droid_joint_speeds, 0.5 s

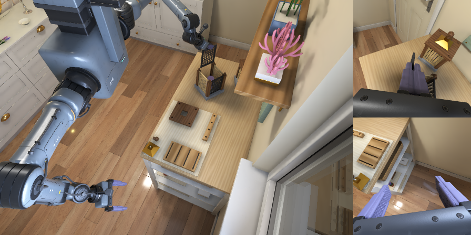R joints -31 116 -70 128 50 -2 -112, 212 -456 1062, 58 24 -77, 37 -93 -1, 94. L joints 87 83 -108 122 -60 -60 -17, 455 512 1152, 56 53 -64, 69 -72 0, 4. Torso joints 698. Base. Camera 507 -608 2045, -13 52 -84, 97 23 -2

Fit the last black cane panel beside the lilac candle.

[0.00, 0.00, 0.00, 0.00, 0.00, 0.00, 0.00, 0.00, -0.04, -0.01, -0.02, -0.02, 0.05, -0.04, -0.02, 1.00, 0.000, 0.000, 0.000, 0.000]
